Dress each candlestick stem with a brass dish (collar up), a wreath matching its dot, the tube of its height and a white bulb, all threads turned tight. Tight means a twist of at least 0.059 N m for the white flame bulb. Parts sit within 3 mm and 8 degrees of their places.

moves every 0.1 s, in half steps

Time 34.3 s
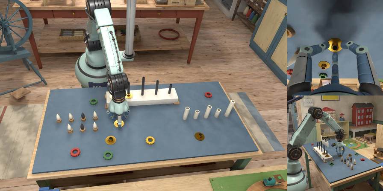C544 R483723429500600500594500465032t500476647i521512647m479512647e457605492

R500516500t500504498i493496497m506496497
R500508500t500504500i496497500m504497500
Rt500504501m503498501
Rt500502501i498499501
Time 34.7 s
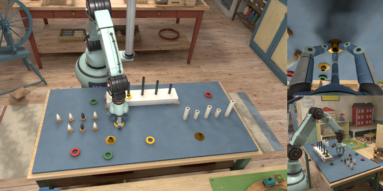C544 R483724429500600500594500465022t500481646i516509646m483509646e457606491

Rt500504500i497498500m504498500
Rt500504499i495497498m505497498
Rt500507497i491495495m509495495
R500498500t500507496i490494494m510495494
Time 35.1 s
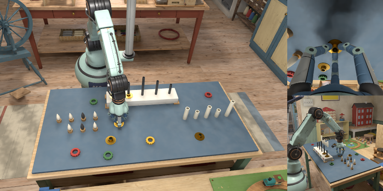C544 R483724429500600500594500465017t500483647i514508646m486508646e457606491

R500480502t500507496m509495495
R504458506
R513430519t500507497
R522410535t500508497i490494495m510495495
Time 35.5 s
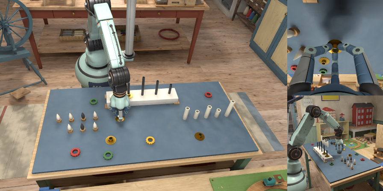C544 R485713431500600499594500465016t500483646i514508646m486507646e456602496

R532402553t500509496i489494494m511494494
R541404566t500510496i488493494m512494494
R545412572
R550414578500500498500
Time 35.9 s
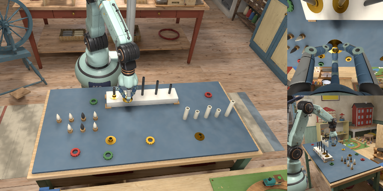C544 R495692446500600499594500465016t500484646i514508646m486508646e452593511

R552420584
R552428586
R556440588
R556456588
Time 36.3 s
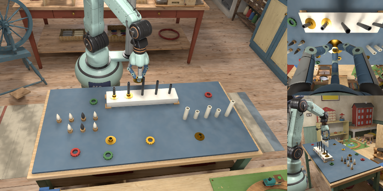C544 R506677465500600498594499465016t500484646i514508646m486508646e447588523

R545490570
R532520549
R517530525
R506522508
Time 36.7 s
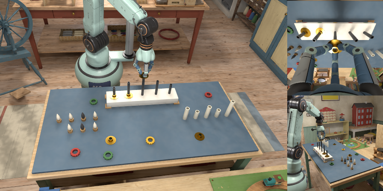C544 R512680474500600498594499465016t500484646i514508646m486508646e447588525

hold
R500502500
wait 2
R500500500
R500502500
R500506500
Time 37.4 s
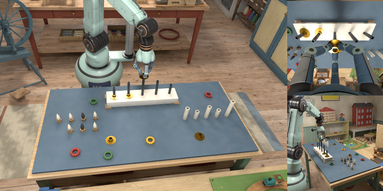C544 R512681474500600499594499465016t500484646i514508646m486508646e447588525

R498508500
R498508502
R500510502
R502510500
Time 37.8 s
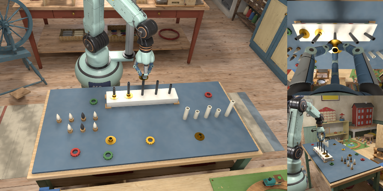C544 R512683474500600499594499465016t500484646i514508646m486508646e447588524

hold
R500502500
hold
hold
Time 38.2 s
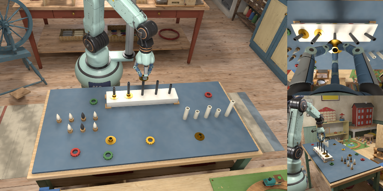C544 R512684474500600499594499465016t500484646i514508646m486508646e448588524

R500522498
R500544498502500502500
R500560500
R500566500502500500500
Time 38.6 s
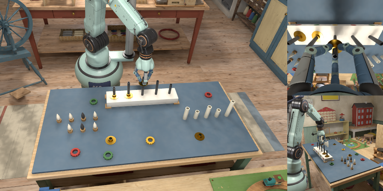C544 R512693474499600500594500465016t500484646i514508646m486508646e451590521

R500568500
R500568498
R500552500
R500534500t500507497i491494495m509495496
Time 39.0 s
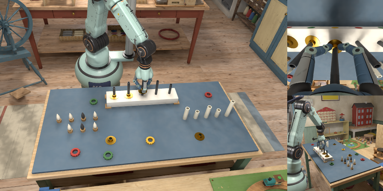C544 R512708474500600501594501465016t500484646i514508646m486508646e457592516

R500516500500498500500t500503499i497498499m503498499
Rt500499500i501501500m499501500
R500498500500498500500t500497500i503502500m498502500
Rt500495500i504502500m496502500
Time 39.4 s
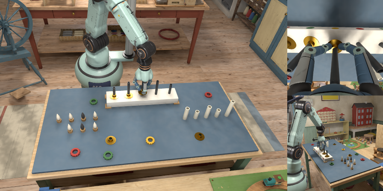C544 R512709474499600501594501466020t500482646i515509646m485509646e458593515

Rt500491500i508505500m492505500
R500500500i507504500m493504500
hold
R500494500
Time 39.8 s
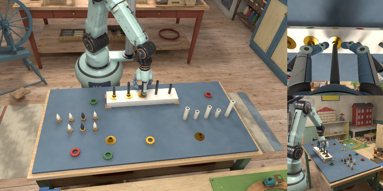C544 R512709474499600501594501466037t500473646i523513646m477513646e458593515

R500472500
R500448500
R500428502
R500418502
